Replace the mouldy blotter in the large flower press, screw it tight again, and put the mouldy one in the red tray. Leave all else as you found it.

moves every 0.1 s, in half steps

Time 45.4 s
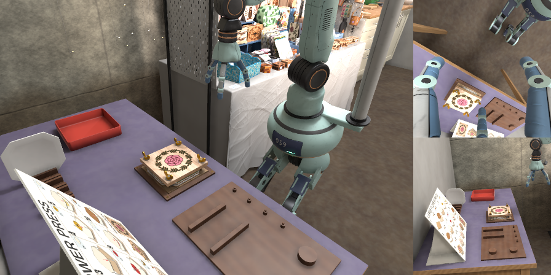C533 R517588463500600500571499430142t500418647i571541647m429541647e594498494

hold
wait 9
R503500496500510500500t500511500i491495500m509495500
R507500493500522500500t500512500i490494500m510494500
R516498486500540500500t500511500i491495500m509495500
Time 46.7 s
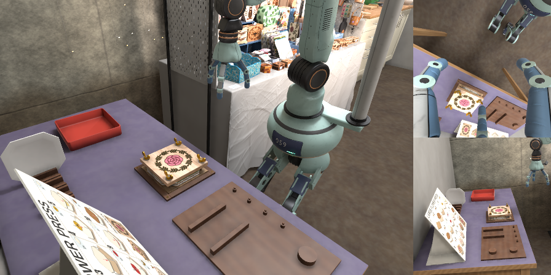C533 R517588462500600500565499424130t500427647i564537647m436537647e594498495

R523496481500558500500t500507499i491495499m509495499
R528496473500580500500t500506500i491495500m509495500
R535498468500596500500t500505500i491495500m509495500
R537496465498606500500t500506500i490494500m510494500
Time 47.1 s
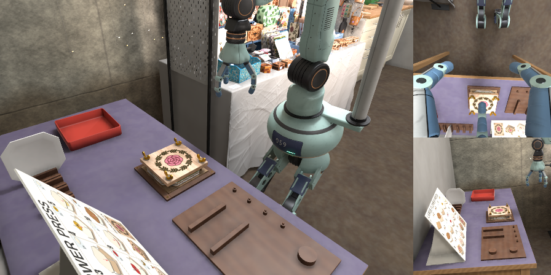C533 R523587457500600500514500401109t500435647i553531647m447531647e597497497

R537494465498608502500t500507500i490494500m510494500
R537496467500606500500t500508500i490494500m510494500
R539496465498608500500t500508500i490494500m510494500
R539496465498608500500t500508500i490494500m510494500
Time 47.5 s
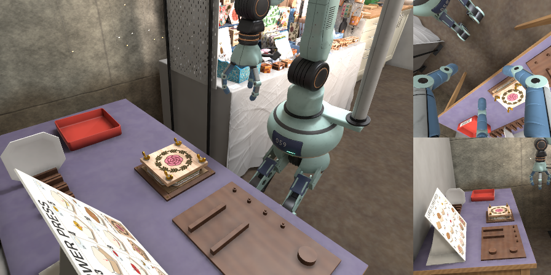C533 R532586449499600500439500421086t500444647i542524647m458524647e599497500

R539496465498610500500t500508500i490494500m510494500
R537496465498608500500t500508500i489494500m511494500
R537496465498608498500t500511500i489494500m511494500
R537494465498610498500t500512500i489494500m511494500
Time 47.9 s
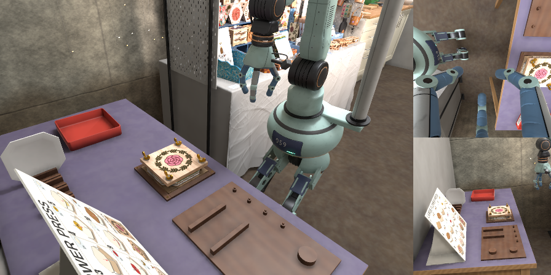C533 R540585441499600500401500489060t500454647i530517647m470517647e598497502

R537496465498608500500t500512500i489494500m511494500
R537496465498608500500t500512500i489494500m511494500
R537496465498608500500t500513500i495497500m505497500
R537494465498608500500t500513500i495497500m505497500
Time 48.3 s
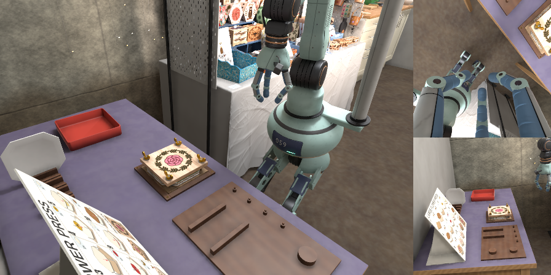C533 R548584434500600500424500564032t500470647i518511647m482511647e596497503

R535494466498602500500t500512500
R532496472498590500500t500506497i488493495m512493495
R525498477498574500500t500504499i499499499m501499499
R516498484498550500500t500502500
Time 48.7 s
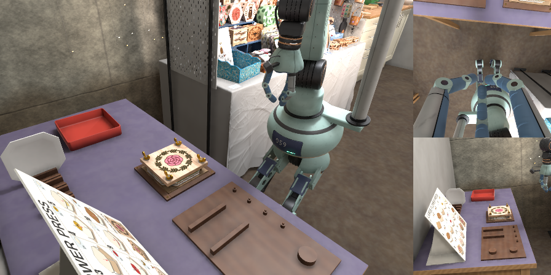C533 R555583427500600500479500598014t500481645i511507645m489506645e594497502

R512498489500530498500
R504500497500514498500
hold
R500500500
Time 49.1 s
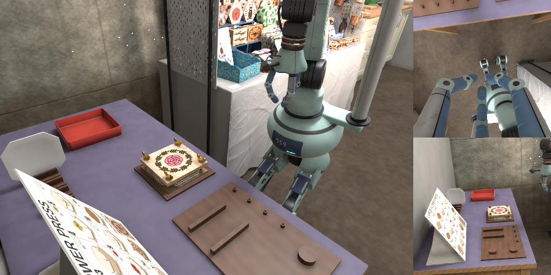C533 R556583426500600500493500600019t500482646i515509646m485509646e594497502

R500500500500500500500
hold
R500500500
B505497499
B514491498
B525485496
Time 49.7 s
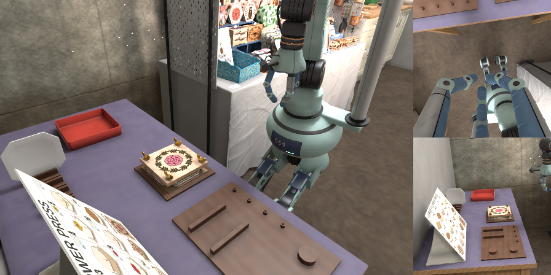C533 R554583426500600500494500600019t500482646i515509646m485509646e591497501

B535479494
B542475493
B549471492
B553468491
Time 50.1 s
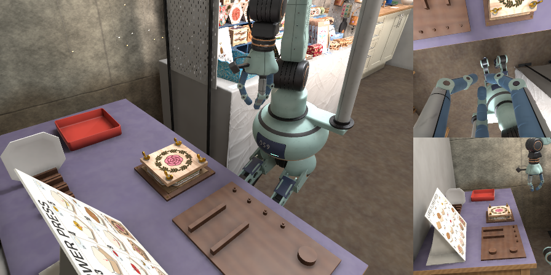C533 R536583422500600500495500600019t500482646i515509646m485509646e572497496

B555466491
B556466490
B555467491
B551469491
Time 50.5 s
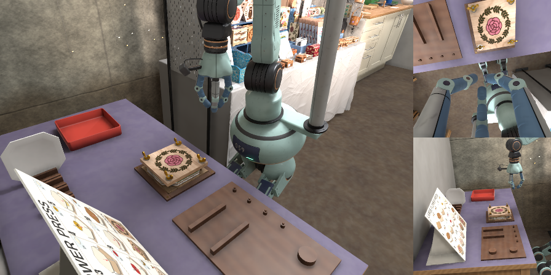C533 R503583416500600500498500600019t500482646i515509646m485509646e544497490

B547471492
B541475493
B532481495
B522487496
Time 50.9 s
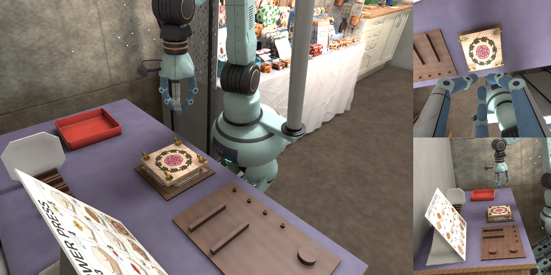C533 R480583413501600500500500600019t500482646i515509646m485509646e523497486

B512493498
hold
hold
hold
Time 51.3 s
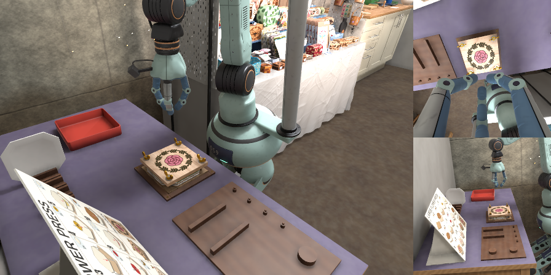C533 R477583413500600500501500600019t500482646i515509646m485509646e520497485

hold
hold
hold
hold
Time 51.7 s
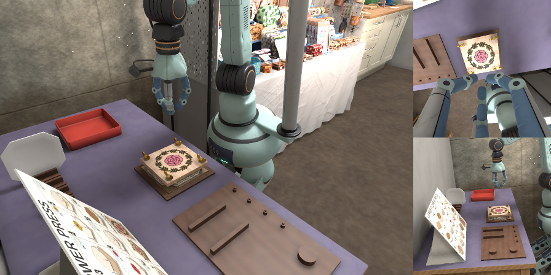C533 R477583413500600500501500600019t500482646i515509646m485509646e520497485

R506510499500496500500
R512526498500492500500
R525548495500484500500
R537570495500474500500
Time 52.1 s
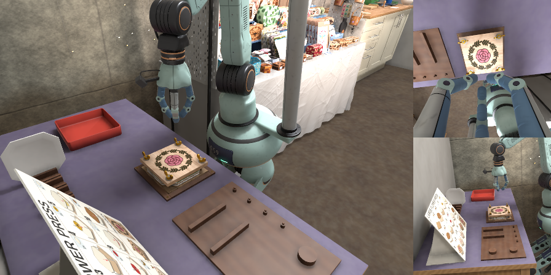C533 R481591412500600500492500600019t500482646i515509646m485509646e519497485

R547592492500468500500
R556604491500464500500
R552598491500466500500
R543582494498470500500
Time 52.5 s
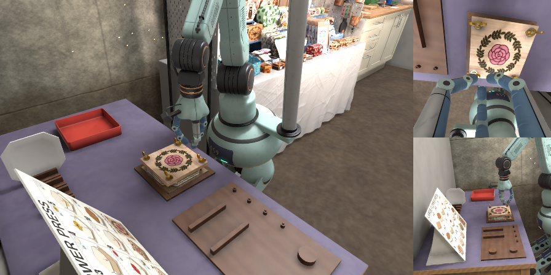C533 R492612410500600501467499594020t500482646i515509646m485509646e516498478

R531556496498480500500
R518532498498488500500
R508514499
hold
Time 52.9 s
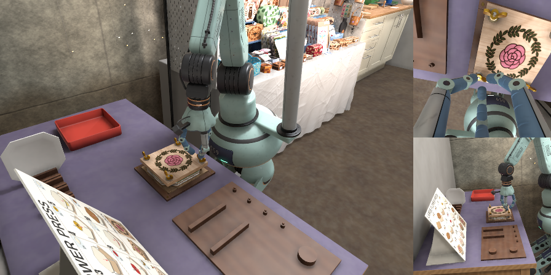C533 R495618410500600500460500592020t500482646i515509646m485509646e514499474

R500500500
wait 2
R500512500500504500500
R500524502500510500500
R502526502500514500500
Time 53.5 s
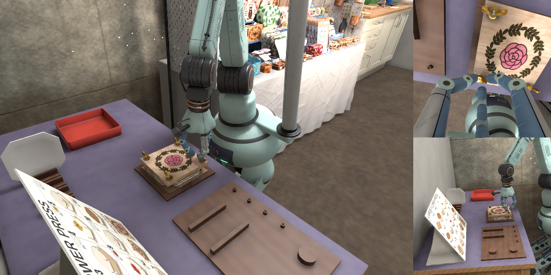C533 R495621410500600500463500593020t500482646i515509646m485509646e513499473

R502520502500508500500
R500512498500472500500
R499506496500440500500
R499502496500444500500
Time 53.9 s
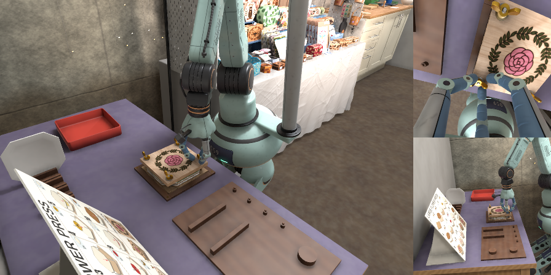C533 R495624410500600500447500585020t500482646i515509646m485509646e513500470

R501500496500464500500
R501500496500478500500
R500500498500482500500
R498500498500482500500m501500500
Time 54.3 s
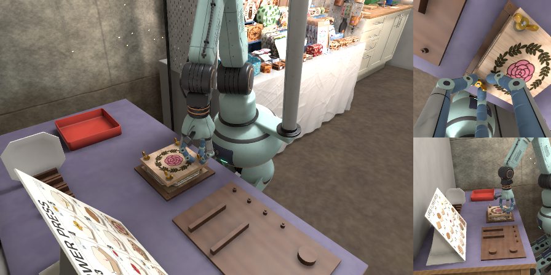C533 R495624409500600500430500572020t500482646i515509646m483509646e512500470

R498500498500482500500
R500500498500482500500
R500500498500480500500m503501500
R500502498500480500500m504501499
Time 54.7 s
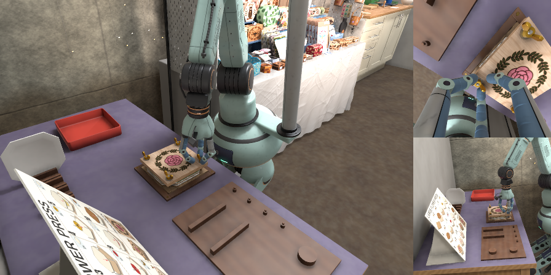C533 R495624409500600500421500561021t500482646i515509646m481508647e512500469

R502502498500482500500t500499501m506501499
R502502498500482500500
R502502500500480500500m509501498
R502502500500480500500m510501498
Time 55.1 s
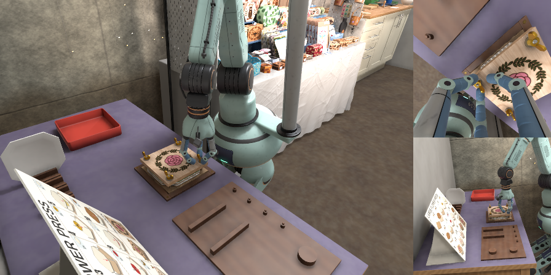C533 R495624408500600500413500550023t500483647i515509646m478508648e512500469

R502502500500480500500m512501497
R502502500500480500500t500497501m513501497
R502502500500480500500m515501496
R502502502500480500500m517501495
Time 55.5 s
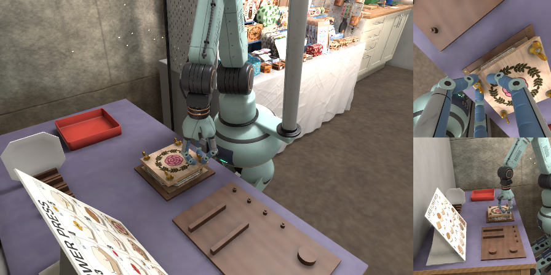C533 R496624408500600500408500538024t500483647i515509646m476507649e512500469

R502502502500480500500m518501495
R502502502500486500500t500496500m519501494
Rm520501493
R502502502m521501493
